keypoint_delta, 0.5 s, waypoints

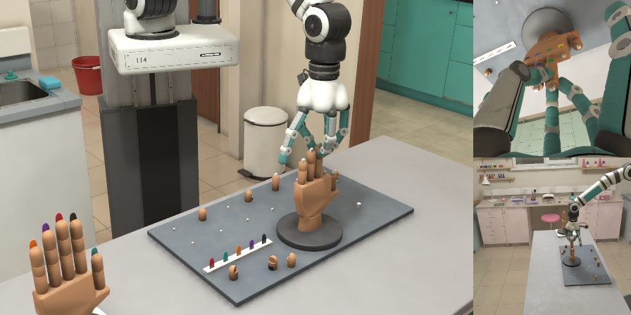R 172 472 1050, 1 100 -3, 79 -3 -61, 10, tips 0 -13 145, 89 -29 144, 7 11 146, -8 11 146, -89 -29 145. Base. Camera 685, 0 43 90, 100 -1 0

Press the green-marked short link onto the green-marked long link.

R501494497495501507502501501t500499500i500500500m500501500r500501500l500500500 B500500500
